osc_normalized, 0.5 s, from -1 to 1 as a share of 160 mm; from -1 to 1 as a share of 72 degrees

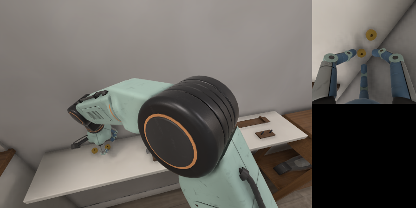R 469 325 35, 21 0 -98, 98 0 21, 44, tips 0 -30 147, 26 15 147, -26 15 147. Base. Camera 65 190 558, 75 -18 -63, -23 -97 0

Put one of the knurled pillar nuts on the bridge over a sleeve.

[-0.013, -0.015, -0.060, 0.001, 0.035, 0.000, 0.55, 0.000, 0.039, -0.001, -0.036, -0.022, 0.001, 0.031, -0.022, 0.001, 0.000, 0.000, 0.000]
